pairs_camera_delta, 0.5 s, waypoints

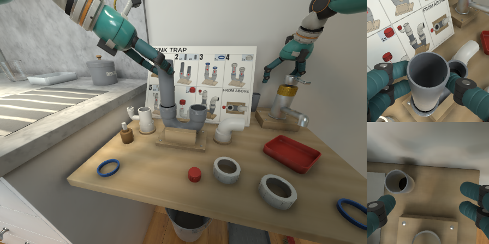R 375 -169 518, 4 58 81, 100 4 -7, 69, tips 0 -44 146, 12 42 147, -12 42 147. L -49 -133 322, 67 33 67, 54 41 -74, 32, tips 0 25 145, 12 -24 146, -12 -25 147. Base. Head -18 30. Camera 258, 0 -87 -49

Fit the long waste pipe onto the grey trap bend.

R: position x=+0 y=+0 z=+0 thumb thumb_x=+0 thumb_y=+0 thumb_z=+0 index index_x=+0 index_y=+0 index_z=+0 middle middle_x=+0 middle_y=+0 middle_z=+0 | L: position x=+0 y=+11 z=+6 grip=-15 thumb thumb_x=+0 thumb_y=-23 thumb_z=-8 index index_x=+0 index_y=+19 index_z=-6 middle middle_x=+0 middle_y=+20 middle_z=-6 | base forward=+0 left=+0 turn_left=+0.0
